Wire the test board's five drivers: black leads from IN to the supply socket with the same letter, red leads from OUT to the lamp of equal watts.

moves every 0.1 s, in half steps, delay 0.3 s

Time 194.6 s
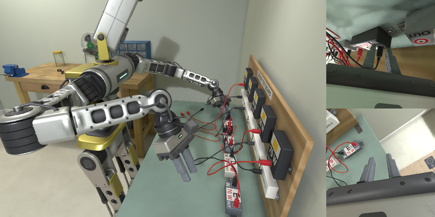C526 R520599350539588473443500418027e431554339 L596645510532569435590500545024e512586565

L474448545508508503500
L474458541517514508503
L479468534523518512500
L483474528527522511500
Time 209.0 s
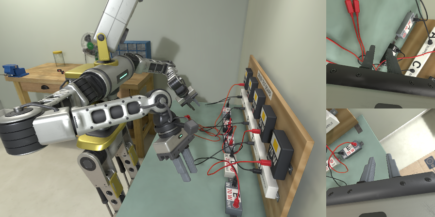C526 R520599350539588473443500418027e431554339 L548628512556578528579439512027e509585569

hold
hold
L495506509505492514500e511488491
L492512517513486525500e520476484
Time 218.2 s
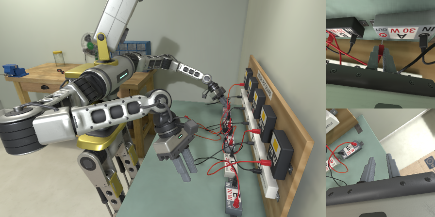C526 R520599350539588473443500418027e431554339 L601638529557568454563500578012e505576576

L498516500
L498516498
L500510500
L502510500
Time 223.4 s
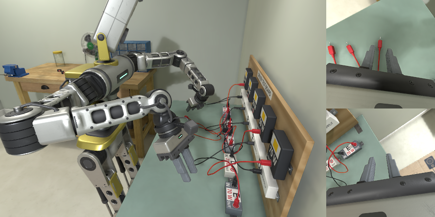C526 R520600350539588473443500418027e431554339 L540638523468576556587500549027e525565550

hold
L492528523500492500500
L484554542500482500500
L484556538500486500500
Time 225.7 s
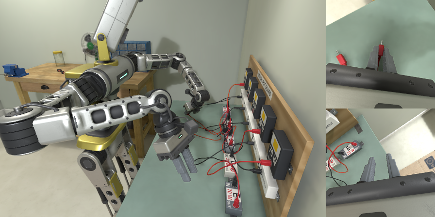C526 R520599350539588473443500418027e431554339 L537644529475576560591497542012e523566554

L515452488497536494500
L517454486496536496500
L519456486496536496500
L521456486495536494500
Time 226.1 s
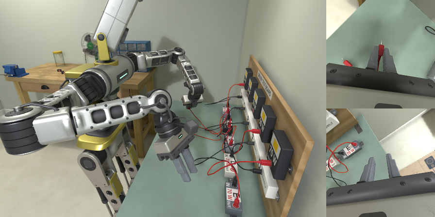C526 R520599350539588473443500418027e431554339 L539634528492578562598495519012e522561556

L522456484495536494500
L524456481498536496500
L524458479498536496500e491468507
L526458479496536496500e489472507
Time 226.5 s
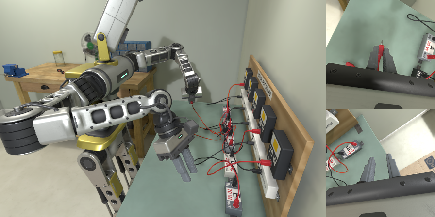C526 R520599350539588473443500418027e431554339 L543624524512580559599491491012e520556558

L526458479496536496500
L528460477496536496500
L530462477498536496500
L532462475498536496500
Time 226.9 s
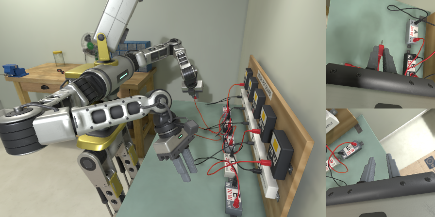C526 R520600350539588473443500418027e431554339 L549613519532581549591488461012e517549561

L533462472497536494500
L533464472497536494500
L535466472495536494500
L539470470496536496500
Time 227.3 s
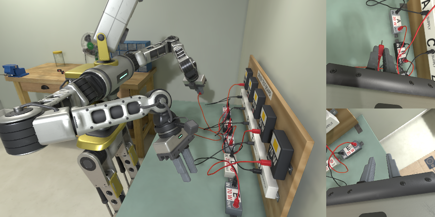C526 R520599350539588473443500418027e431554339 L555606515545581538579485441012e515547563

L541476468497538494500
L545482467497538494500e493496509
L545488467495536494500
L547494465495536492500
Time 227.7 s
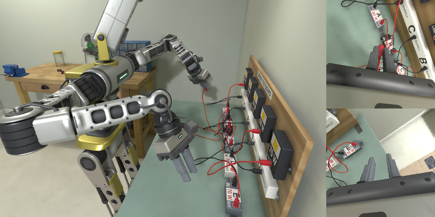C526 R520599350539588473443500418027e431554339 L564598507557580520556480420012e513545565

L549502465495536492500
L551506467495536492500
L551508469495536492500
L551508471493536493500
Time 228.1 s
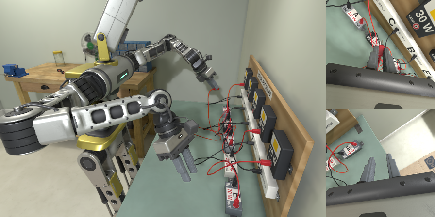C526 R520599350539588473443500418027e431554339 L573596501563577503534476409012e512546566

L553508472493536495500
L556510476493536495500
L556510478491534495500e511510489
L550510483493528495500
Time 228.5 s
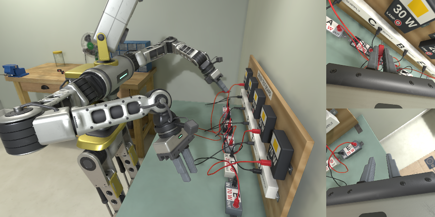C526 R520599350539588473443500418027e431554339 L584597494565574483507471404012e513549566

L541508488495520494500
L523504494
hold
L500498500500500500500
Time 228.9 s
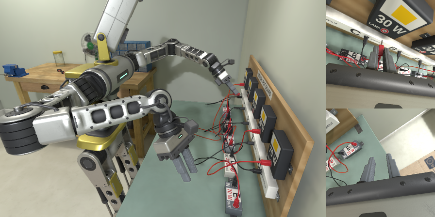C526 R520599350539588473443500418027e431554339 L596599489561570463482467407012e516552563

hold
L500500500
hold
L500502500
L506504497
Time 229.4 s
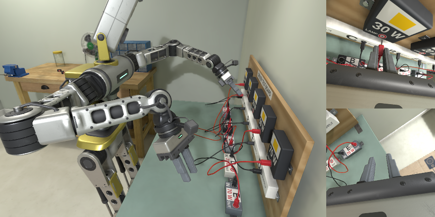C526 R520599350539588473443500418027e431554339 L599600488561569460478466409012e517553562

L510504497
L512502497
L510500497
L510500499
L514500499
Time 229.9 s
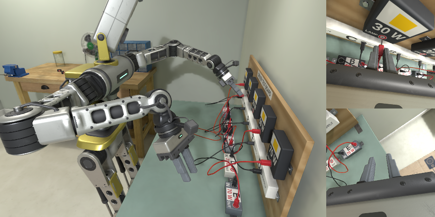C526 R520599350539588473443500418027e431554339 L601600488560569460478466409012e518553561

L521500494
L529502491
L527502493
L523502494
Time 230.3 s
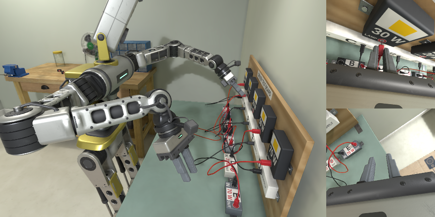C526 R519599350539588473443500418027e431554339 L603600487560569460478466409012e519554559

L525502493
L521502494
L508502497
L496502500
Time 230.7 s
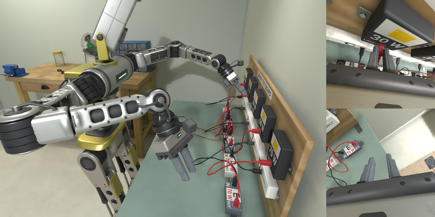C526 R519599350539588473443500418027e431554339 L605600487559570460478466408012e521554557

L496502498
L496502498
hold
hold
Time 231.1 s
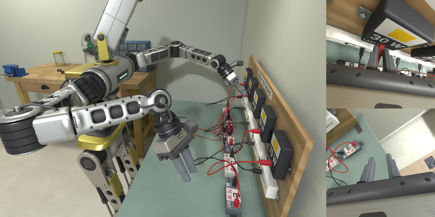C526 R520600350539588473443500418027e431554339 L605600487560569460478466409012e520554558

L502502498500502500504
L506502497500502500512
hold
L498498500e498490500
L471482511500498500500
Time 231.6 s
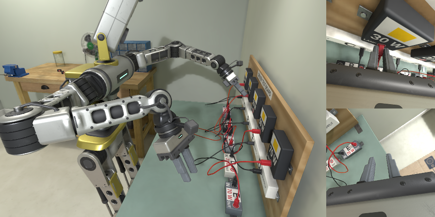C526 R520599350539588473443500418027e431554339 L605600487561568460478466409012e520554558

L448466523502496502500
L442470526507484505500
L446480520511472509503
L447488513513468513500
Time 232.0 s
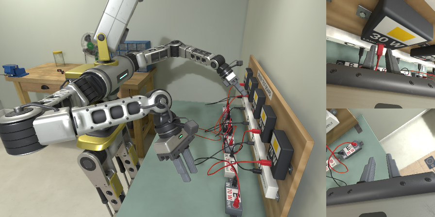C526 R520600350539588473443500418027e431554339 L603599487561568460478466409024e519553560

L447492511513466513500
L447498510513466513500
L446502508511466513500
L446504506509466513500e508474477
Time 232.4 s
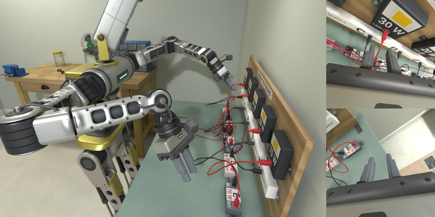C526 R520599350539588473443500418027e431554339 L590594492562575478499473404027e515546563

L446508506507466511500e507472473
L448510503507464511500e511480471
L448512503505464512500e513488471
L450514503505464512500
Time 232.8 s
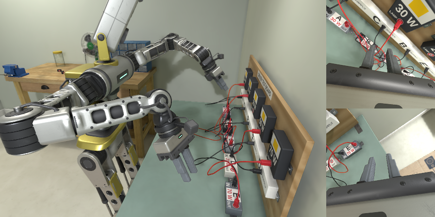C526 R520599350539588473443500418027e431554339 L579594494558581498523481405027e516542560

L452516503505464510500
L452518501503464510500
L454518501503464508500
L456518503503464508500
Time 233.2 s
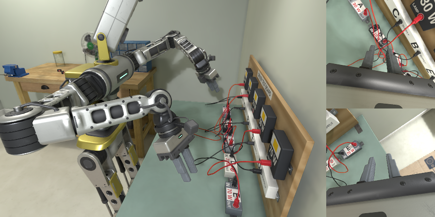C526 R520599350539588473443500418027e431554339 L566597495548585518552489416027e519539552

L456520503503464508500
L458522502503462506500e509500475
L460522502502462504500e509500475
L460522502502464504500e510504477
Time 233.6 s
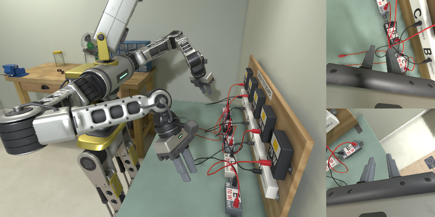C526 R520599350539588473443500418027e431554339 L556601495536587532574494433027e522539546

L460524502502464504500
L462526502502462504500
L464526502502462502500
L466526501504462502500
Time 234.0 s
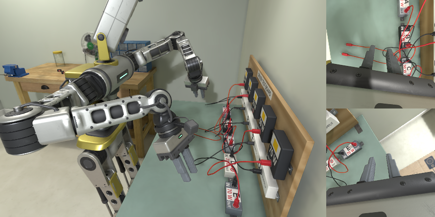C526 R520599350539588473443500418027e431554339 L548605496525588541588497453027e523539542

L468526501504464502500
L468528501504464502500
L468528501504462502500
L470528501506462501500e507514485
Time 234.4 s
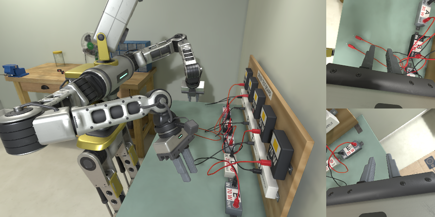C526 R520599350539588473443500418027e431554339 L540611496511587548598499480027e525542538

L472528501506464501500
L472528501506464501500
L472530501506464503500
L474530501506464503500
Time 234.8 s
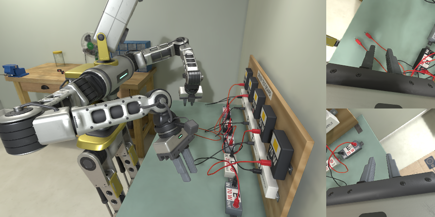C526 R520600350539588473443500418027e431554339 L533618496494585553599500512027e527547534

L474530501506464501500
L474530501506464503500
L478530502506464503500
L480532502506464503500e502520502
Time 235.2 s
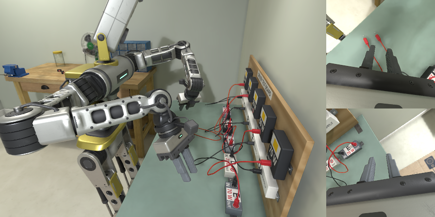C526 R520599350539588473443500418027e431554339 L527623497479582553593501536027e528551533

L480532502505464506500e501522508
L482532500505464506500e501522506
L484536502507464505500e501526506
L488536501504470504500
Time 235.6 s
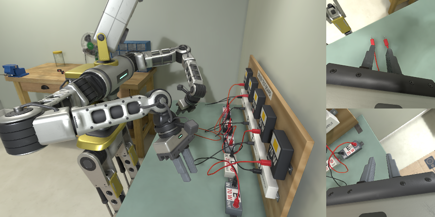C526 R520599350539588473443500418027e431554339 L522630497463579550580500560027e529556534

L492534501502476504500
L496520500502486502500
L498506500
hold
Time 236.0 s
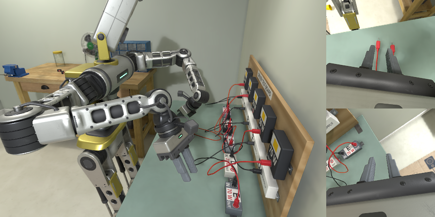C526 R520599350539588473443500418027e431554339 L519638497448575541562500579027e529562535

hold
L483526512
L466552524
L468554521
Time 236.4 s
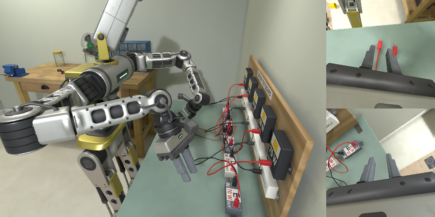C526 R520599350539588473443500418027e431554339 L518640497445574538557500582027e529564536

L481542512
L492530505
L498518502
L500508500
